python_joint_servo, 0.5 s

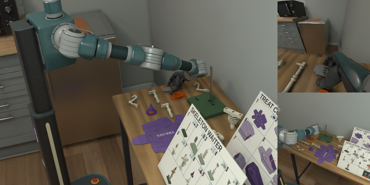R joints 69 20 -108 30 -27 78 113, 559 -90 834, -57 20 -80, 33 94 0, 37, tips 16 11 125, 15 82 125, 6 43 75, -10 40 67, -22 39 60. Torso joints 758. Base. Camera -353 -1643 1903, 36 78 -51, 88 -47 -8
arm.servo_j([1.210, 0.343, -1.890, 0.527, -0.466, 1.354, 1.972])
arm.gripper.move(0.037)
arm.move_thumb(0.016, 0.011, 0.125)
arm.move_index(0.015, 0.082, 0.125)
arm.move_middle(0.006, 0.043, 0.075)
arm.move_ring(-0.010, 0.040, 0.067)
arm.move_little(-0.022, 0.039, 0.060)
torso.move(0.758)
base.move(0.000, 0.000, 0.000)

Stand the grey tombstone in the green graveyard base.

arm.servo_j([1.206, 0.341, -1.889, 0.524, -0.465, 1.354, 1.968])
arm.gripper.move(0.028)
arm.move_thumb(0.015, 0.016, 0.125)
arm.move_index(0.015, 0.074, 0.125)
arm.move_ring(-0.011, 0.040, 0.066)
arm.move_little(-0.021, 0.039, 0.060)
